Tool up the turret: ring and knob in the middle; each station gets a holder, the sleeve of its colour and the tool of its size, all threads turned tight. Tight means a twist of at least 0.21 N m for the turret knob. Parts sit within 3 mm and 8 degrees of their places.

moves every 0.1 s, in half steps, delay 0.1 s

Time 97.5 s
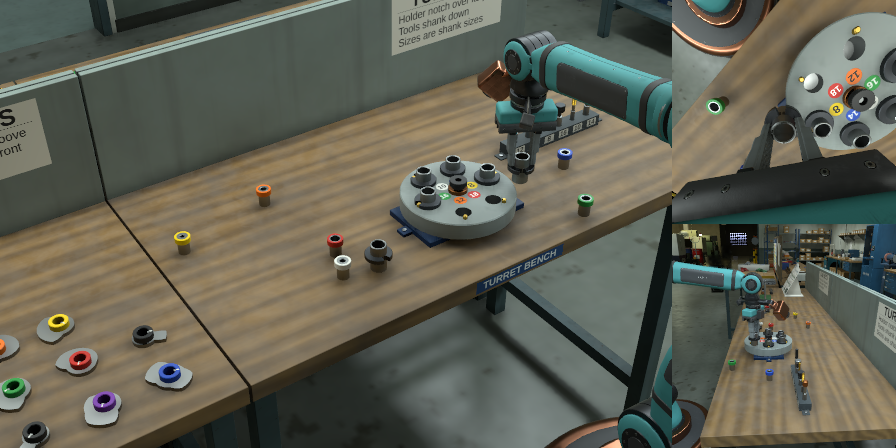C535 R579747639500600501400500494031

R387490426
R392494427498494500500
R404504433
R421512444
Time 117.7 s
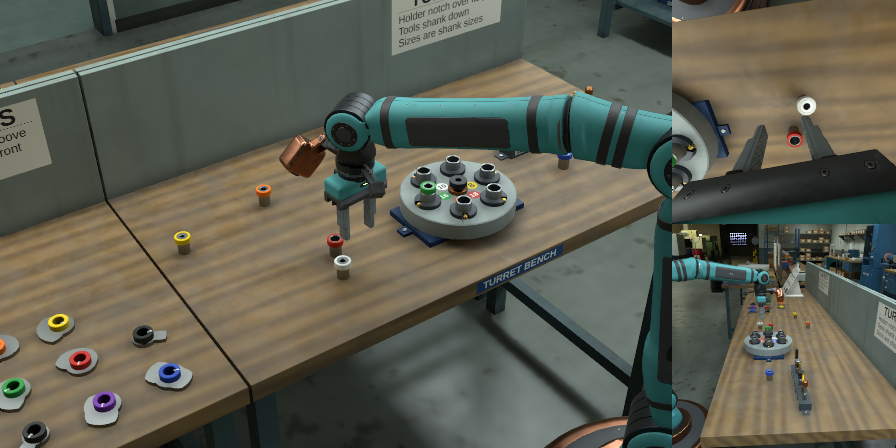C535 R496755594501600501422501438048

R471538469
R487530484
R498518493
hold
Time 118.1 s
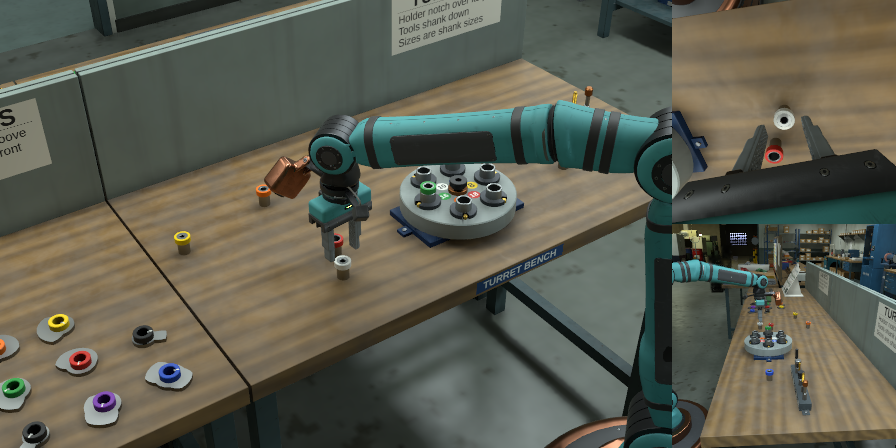C535 R490762589500600501422501438048

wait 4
R503496500
hold
hold
R503510500
R504522501
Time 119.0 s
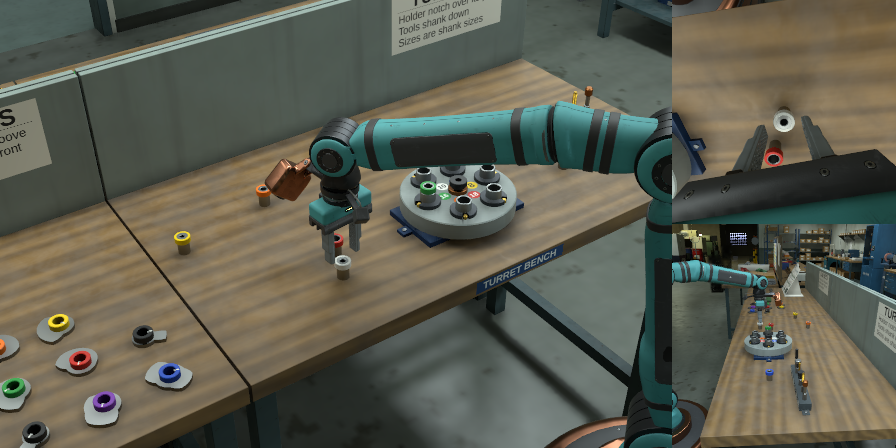C535 R491762589500600500422500438048

R502528501
R502524501
R503516500
hold
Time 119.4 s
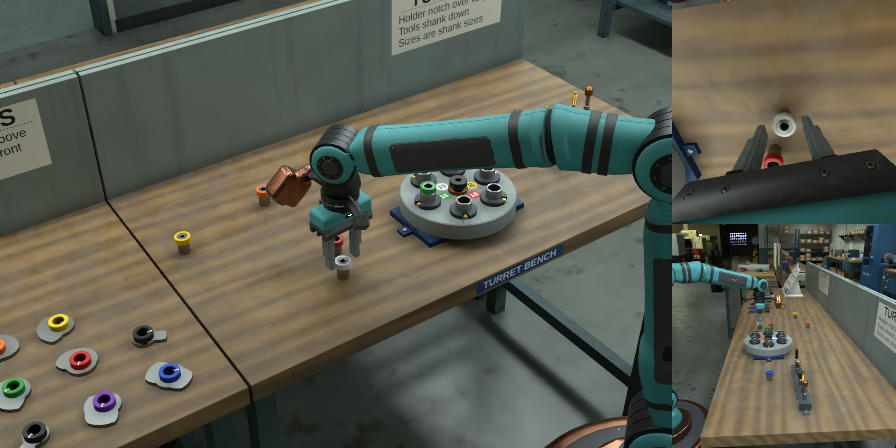C535 R491766589500600500422500438048

hold
R503496500499500502460
R501496498499500502460
R501496498500500500460
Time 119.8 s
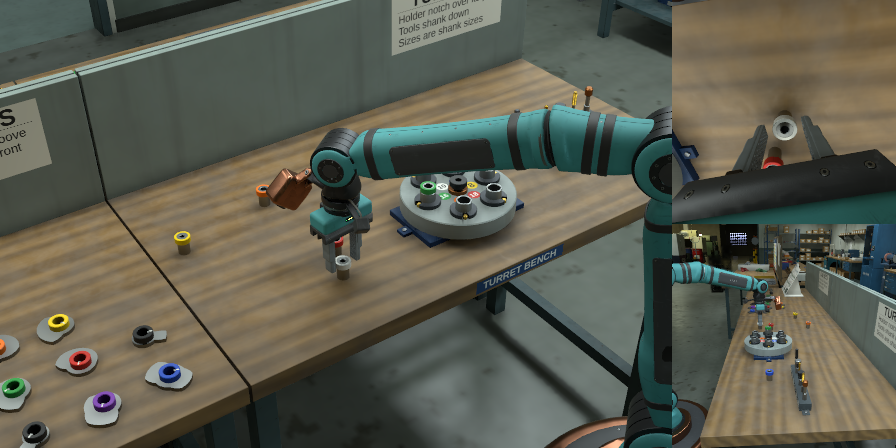C535 R491768589500600500422500438045

R501496498500500500490
R503494500500500500490
R506478502502500501490
R511458512
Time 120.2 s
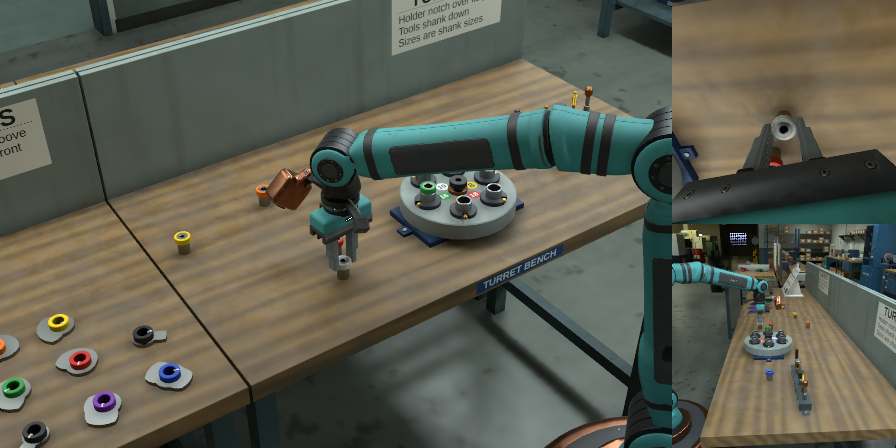C535 R491768589500600500422500438031

R528438532
R545430559
R562434583
R571444596
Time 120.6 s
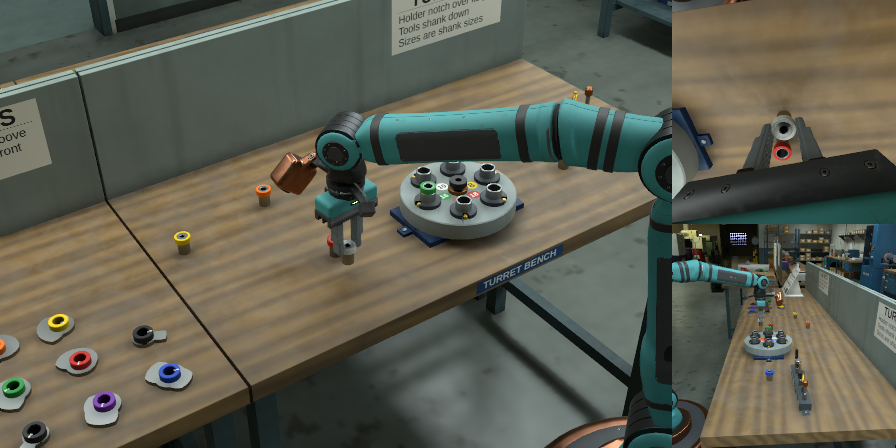C535 R494760593500600501422500438031

R577456603
R578462604
R578464604
R579466607
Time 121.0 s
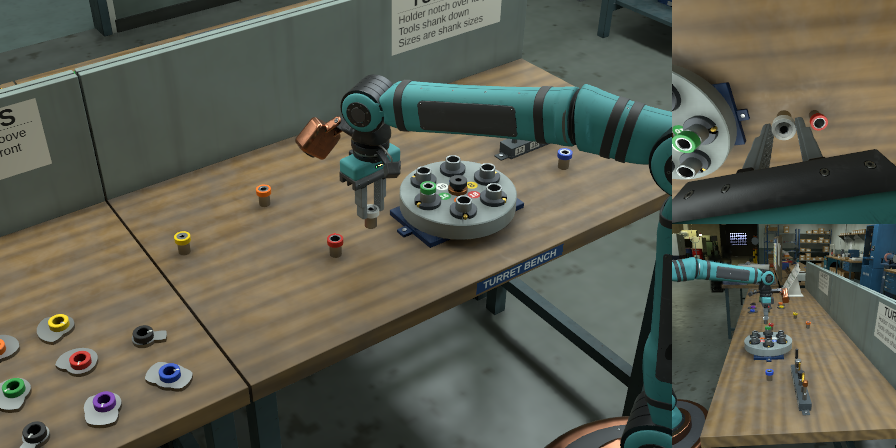C535 R506752610499600500422500438031

R580466605
R579466607
R579466607
R577470603
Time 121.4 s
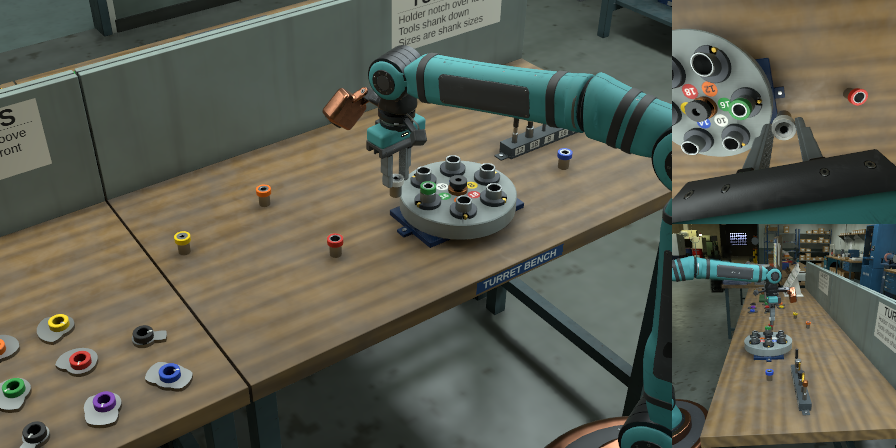C535 R519746628499600500422499438031

R570482592
R558494578
R540508553
R523516529
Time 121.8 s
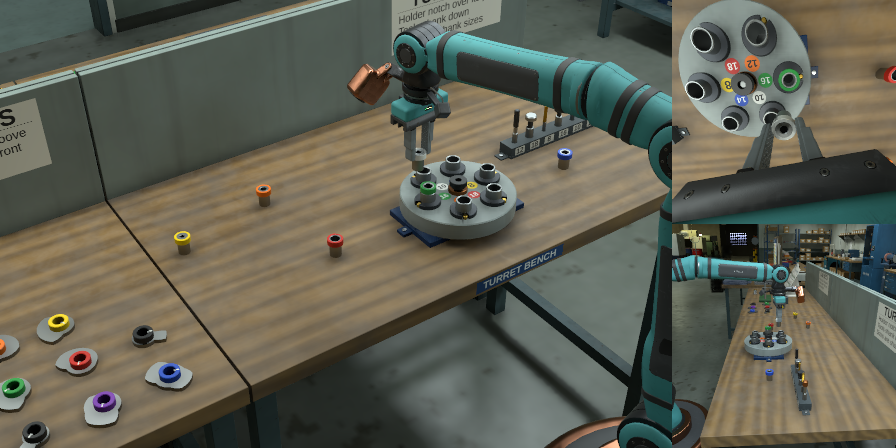C535 R531743645499600500422499438031

R511512512
hold
R503498500500500500500
R501498498
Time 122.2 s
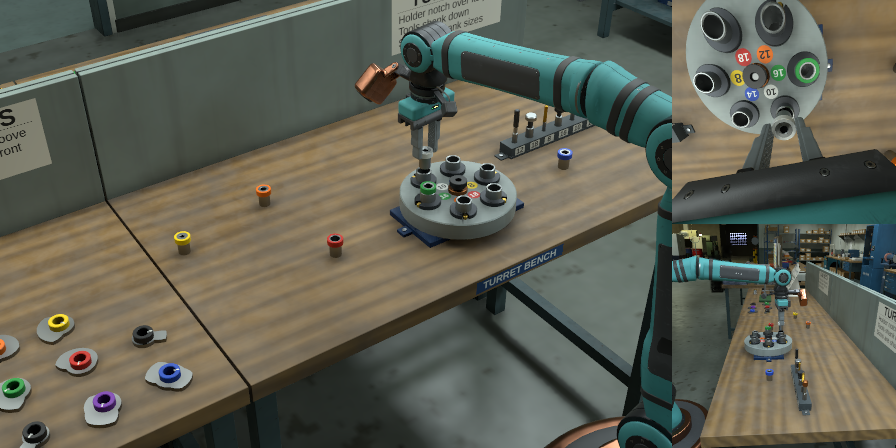C535 R534745649500600500422500438031

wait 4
R501496498
hold
hold
R500502497
R497508498
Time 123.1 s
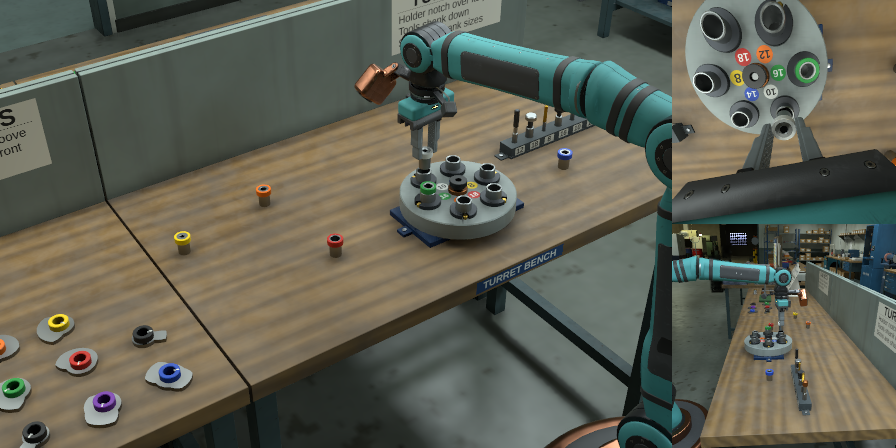C535 R533745649500600500422500438031

R498516499
R501522498
R501528498
R501532498
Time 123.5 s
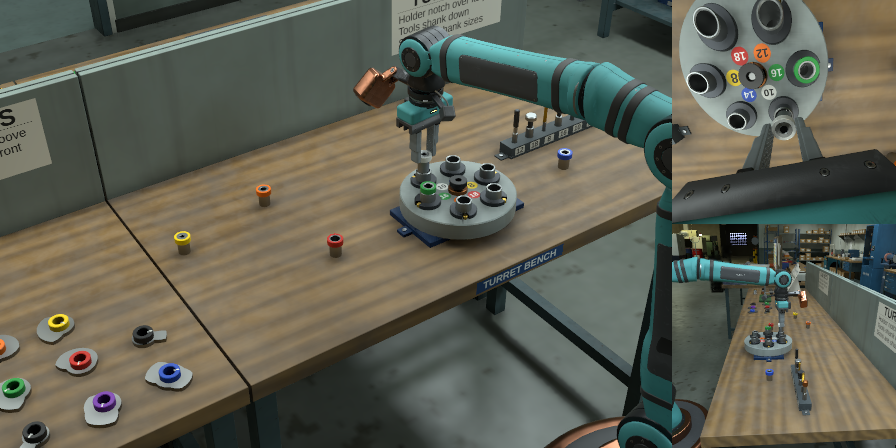C535 R533748649500600500422500438031

R501530498
R501522498
R501512498
hold
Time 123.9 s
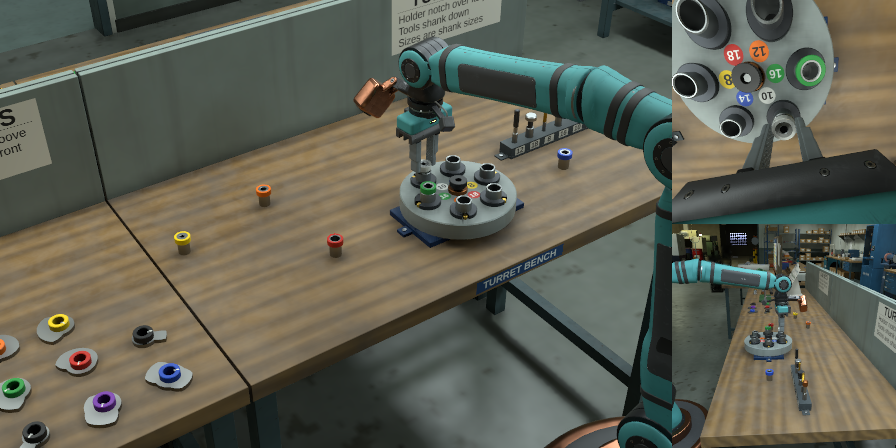C535 R533754649500600500422500438031

hold
R503500500500500500517
hold
hold
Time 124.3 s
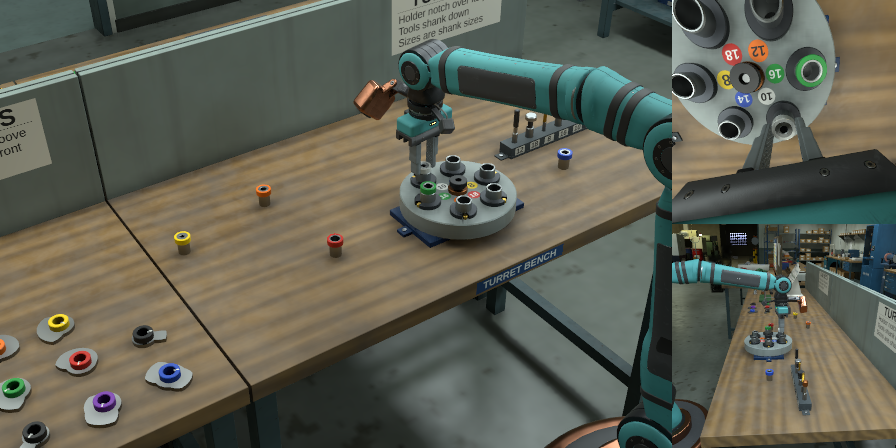C535 R533754649500600500422500438035

hold
R501494498
R501478498
R497458498
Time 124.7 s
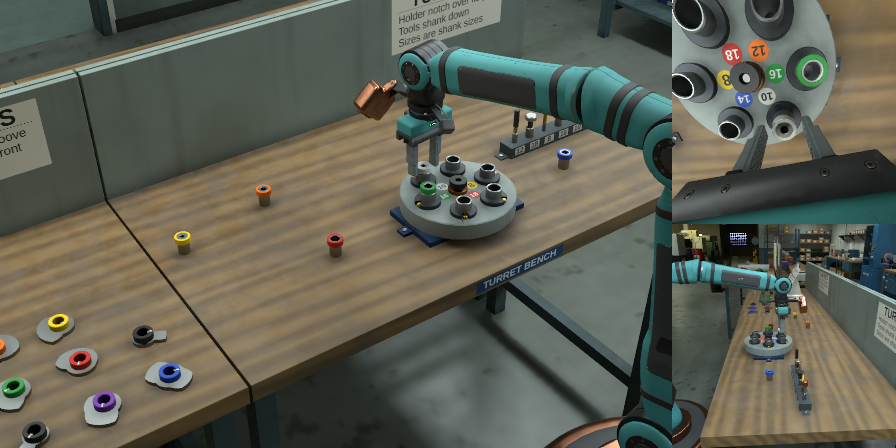C535 R533754649500600500422500438048

R475438490
R448428482
R417440472
R394462466
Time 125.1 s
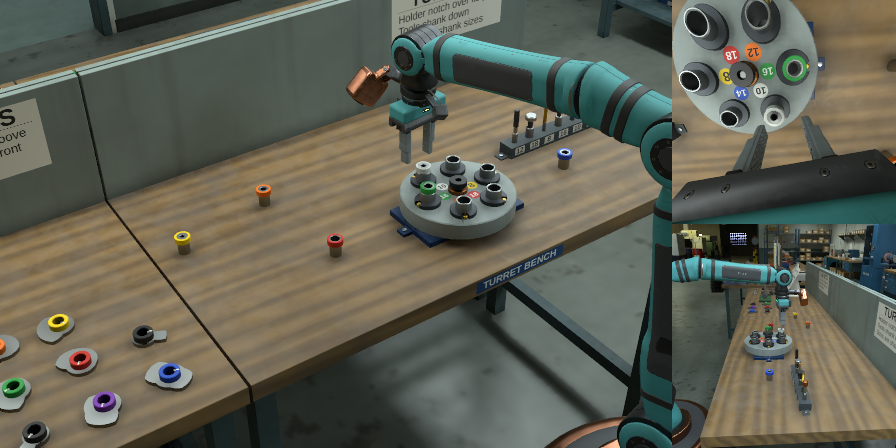C535 R528744647500600500422500438048

R382488462
R376502460
R376512460
R376516460
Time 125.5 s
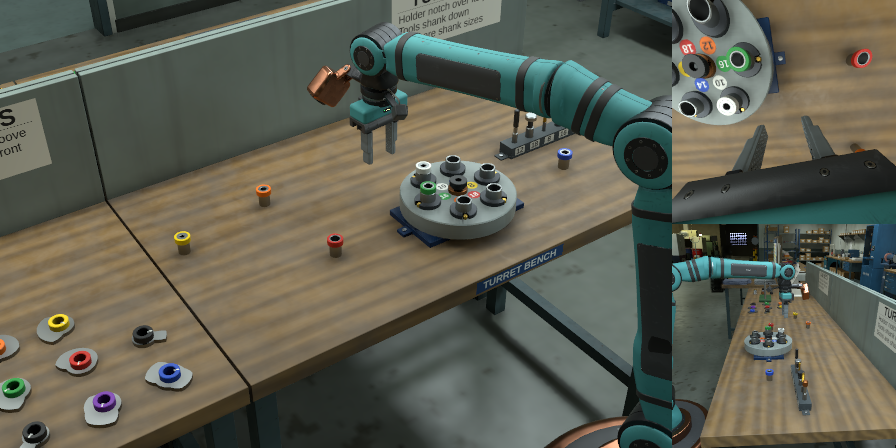C535 R507742641501600501422501438048

R376520460
R377520461
R377520461
R377520461
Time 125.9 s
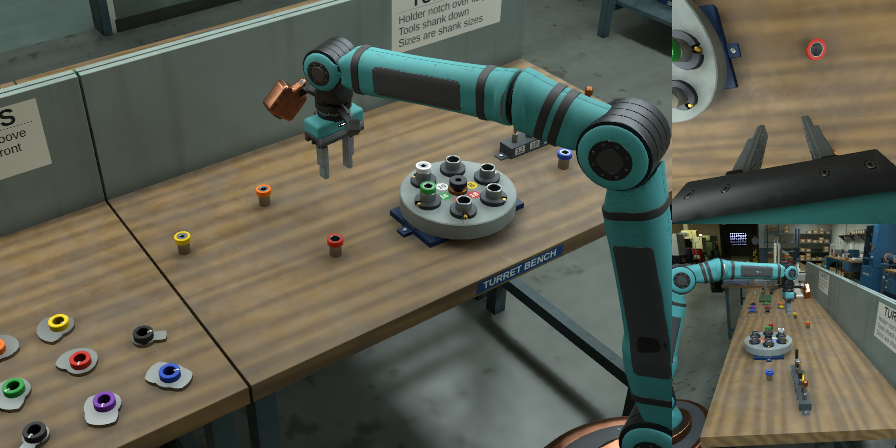C535 R486746634501600501422501438048

R377520461
R377522461
R377522461499500502500
R379522460
